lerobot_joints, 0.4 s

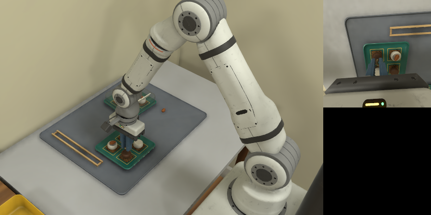R joints -6 34 120 1 26 92, 506 51 865, -1 0 -100, 100 6 -1, 10. Torso joints 526. Base. Camera -72 684 1774, 44 -62 -65, -78 -63 7
{"j1.pos": -6.4, "j2.pos": 34.2, "j3.pos": 120.1, "j4.pos": 0.6, "j5.pos": 26.1, "j6.pos": 92.3, "grip.pos": 9, "t1.pos": 525.8, "forward.pos": 0.0, "left.pos": 0.0, "turn_left.pos": 0.0}

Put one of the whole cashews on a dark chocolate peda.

{"j1.pos": -6.4, "j2.pos": 36.5, "j3.pos": 120.1, "j4.pos": 0.7, "j5.pos": 23.8, "j6.pos": 92.3, "grip.pos": 8, "t1.pos": 525.8, "forward.pos": 0.0, "left.pos": 0.0, "turn_left.pos": 0.0}
